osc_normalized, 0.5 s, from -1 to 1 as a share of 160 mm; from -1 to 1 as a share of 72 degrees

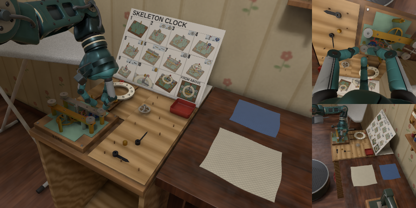R 426 142 867, 0 0 -100, -8 100 0, 23, tips 0 -23 151, 16 9 151, -16 9 150. Base. Camera 169 -356 1263, 56 59 -58, 76 -64 9

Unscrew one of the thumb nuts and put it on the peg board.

[-0.006, -0.002, -0.045, 0.000, 0.000, -0.069, 0.59, 0.000, 0.000, 0.000, 0.000, 0.000, 0.000, 0.000, 0.000, 0.000, 0.000, 0.000, 0.000]
